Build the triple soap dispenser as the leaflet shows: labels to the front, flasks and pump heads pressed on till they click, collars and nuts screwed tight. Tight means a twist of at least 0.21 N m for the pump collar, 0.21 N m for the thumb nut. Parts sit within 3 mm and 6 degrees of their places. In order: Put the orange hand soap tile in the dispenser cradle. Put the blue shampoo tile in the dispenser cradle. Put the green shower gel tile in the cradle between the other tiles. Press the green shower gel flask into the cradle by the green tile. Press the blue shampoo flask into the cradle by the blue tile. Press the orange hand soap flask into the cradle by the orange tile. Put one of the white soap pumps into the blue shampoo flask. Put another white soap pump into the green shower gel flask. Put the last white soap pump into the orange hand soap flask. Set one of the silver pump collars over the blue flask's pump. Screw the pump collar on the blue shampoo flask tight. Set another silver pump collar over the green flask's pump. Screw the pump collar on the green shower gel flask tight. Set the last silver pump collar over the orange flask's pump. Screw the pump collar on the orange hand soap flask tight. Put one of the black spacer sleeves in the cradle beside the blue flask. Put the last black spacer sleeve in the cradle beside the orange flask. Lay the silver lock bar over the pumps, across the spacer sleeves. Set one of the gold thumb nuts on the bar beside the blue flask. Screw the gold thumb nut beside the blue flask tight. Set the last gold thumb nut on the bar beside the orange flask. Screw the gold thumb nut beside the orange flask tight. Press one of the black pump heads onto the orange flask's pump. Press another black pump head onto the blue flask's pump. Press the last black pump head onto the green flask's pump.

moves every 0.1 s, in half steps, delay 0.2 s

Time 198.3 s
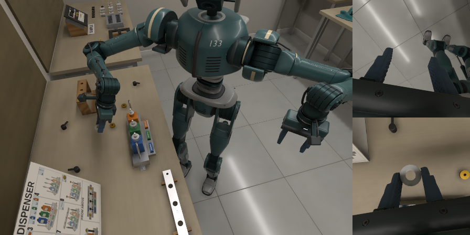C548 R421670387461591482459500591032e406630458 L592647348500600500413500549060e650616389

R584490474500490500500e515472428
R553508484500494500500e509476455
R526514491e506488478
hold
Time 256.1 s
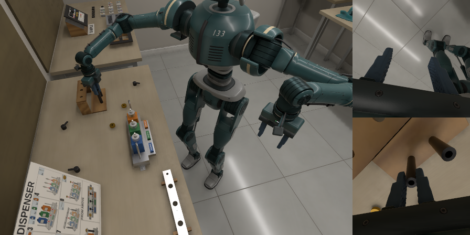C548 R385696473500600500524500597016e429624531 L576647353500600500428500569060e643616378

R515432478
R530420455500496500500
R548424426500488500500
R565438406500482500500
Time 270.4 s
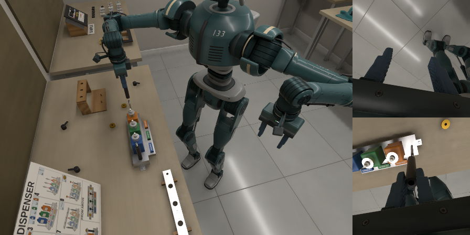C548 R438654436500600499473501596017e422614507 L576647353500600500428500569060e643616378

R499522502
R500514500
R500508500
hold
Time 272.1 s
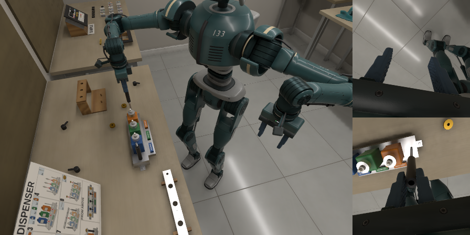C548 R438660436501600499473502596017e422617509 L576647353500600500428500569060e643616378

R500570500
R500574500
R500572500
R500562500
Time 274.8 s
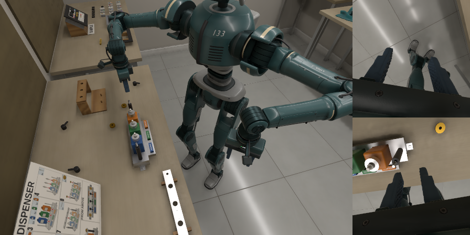C548 R436663451501600499462502593028e426614528 L546668343501600501407500538060e616601353

R483458619503472499500 L394570463497462501500
R483460616500472500500 L396570464499462502500
R484462610500474500500 L394572463499462502500
R486466598501478498500e579478576 L396570464499462502500
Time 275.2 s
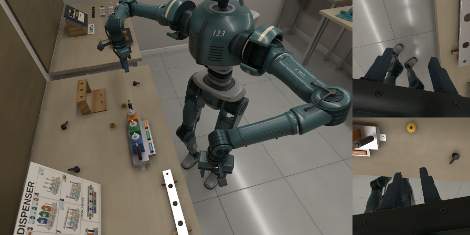C548 R432653476500600499442501581028e440606554 L524684335501600500401501510060e589602345

R490476575501482498500 L401566465499464502500
R497486551503488499500 L412560469499468502500
R501492526 L430546477499474502500
R501498507500498500500 L454530483497482501500
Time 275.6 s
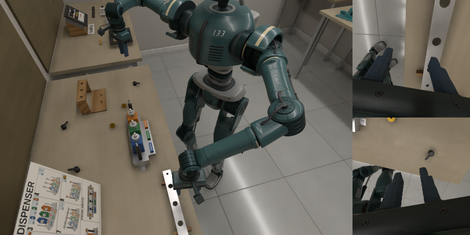C548 R430647495500600499430501571028e454602566 L503698327500600501401501484060e565612347

L475514491
L492504498
hold
hold
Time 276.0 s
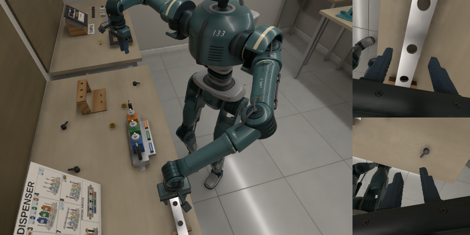C548 R430647497500600500429501570028e455602567 L494704324500600500404500473060e557616349

hold
hold
L499500497
hold
hold
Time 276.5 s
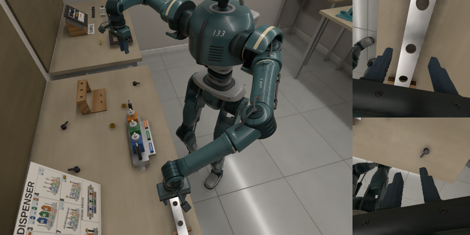C548 R430647497500600500429501570028e455602567 L495704324500600500404500473060e557616349

hold
L501518498
L502536497
L502542497
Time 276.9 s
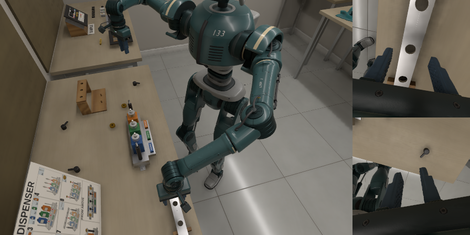C548 R430647497500600500429501570028e455602567 L494705324500600500404500473060e557617349

L501536498502500501500
L500522500
hold
L500500500
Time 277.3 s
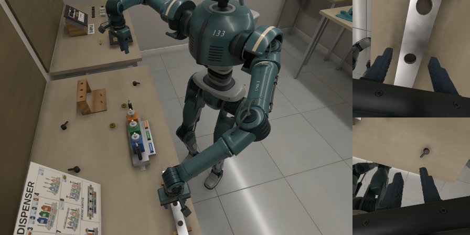C548 R430647497500600500429501570028e455602567 L495713323500600501404500473060e555622351

L500500500498500499470
hold
hold
hold
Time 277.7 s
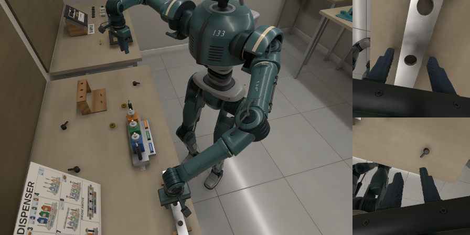C548 R430647497500600500429501570028e455602567 L495713323500600500404500473046e555622351

hold
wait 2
L500500500502500501492
hold
hold
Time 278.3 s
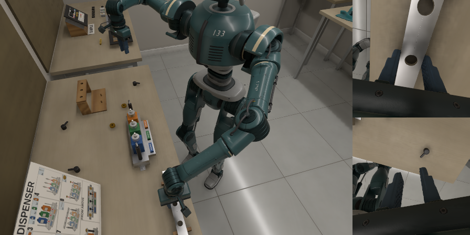C548 R430647497500600500429501570028e455602567 L495713323500600500404500473036e555622351

hold
hold
L499480502
L498460508
L490440534
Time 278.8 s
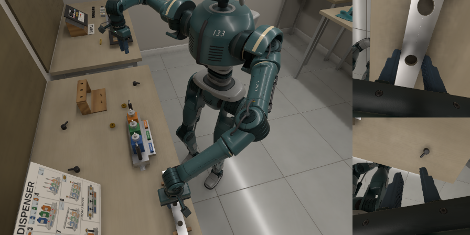C548 R430647497500600500429501570028e455602567 L495712324500600501404500473035e555622350

L481432567e509444489
L472430594
L467436608
L466446614
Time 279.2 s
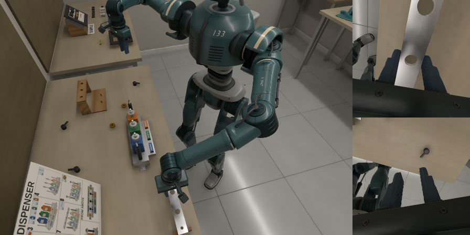C548 R430647497500600500429501570028e455602567 L491698336500600500404500473035e558611348

L464450617
L465450618
L464450617
L464452617e442466529
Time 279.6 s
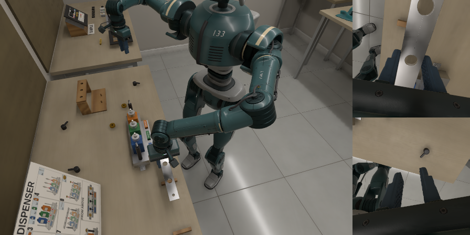C548 R430647497500600500429501570028e455602567 L483687361500600500404500473035e552603350

L464452617
L465452618500500500500
L466456617
L467464612
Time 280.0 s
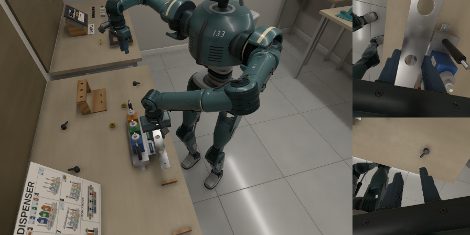C548 R430647497500600500429501570028e455602567 L475677386500600500404500473035e540596357

L470476602
L477494574
L485510542
L494512519
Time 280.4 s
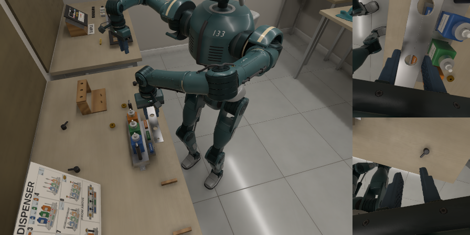C548 R430647497500600500429501570028e455602567 L469672407500600500404500473035e528594367

hold
hold
hold
L481498494
L460498489
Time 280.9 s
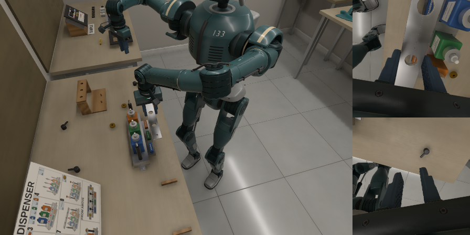C548 R430647497500600500429501570028e455602567 L468673410500600500404500473035e526595368

L443500484
L435500482
L432500482
L436502483
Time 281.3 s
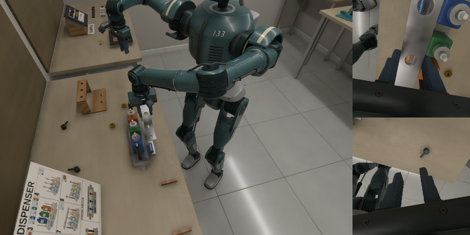C548 R430647497500600500429501570028e455602567 L459673407500600500404500473035e521599373

L456508489
L478514494
L490512497
hold
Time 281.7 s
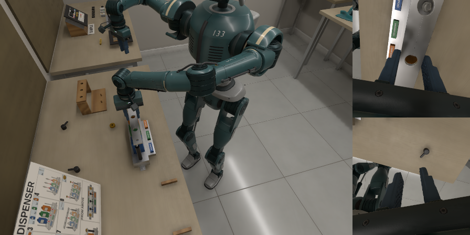C548 R430647497500600500429501570028e455602567 L447674404500600500404500473035e516603379

L500500500
hold
hold
L500502500
